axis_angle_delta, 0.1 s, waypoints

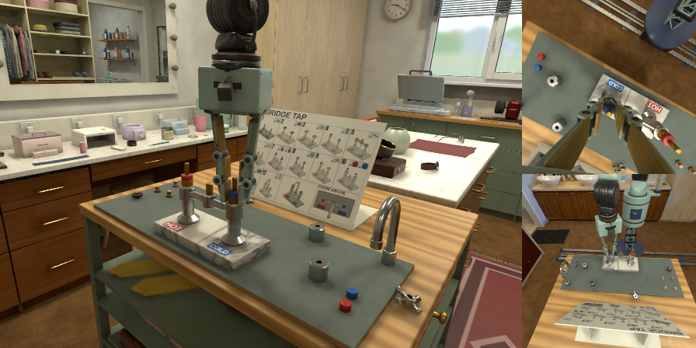R 806 -236 1013, 0 0 -100, -35 94 0, 26. Camera 323 -681 1257, 75 59 -30, 63 -78 4

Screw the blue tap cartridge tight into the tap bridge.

position: 0.0 0.0 0.1; rotation: 0.00 -0.01 -1.00 2.5; gripper: 4.0
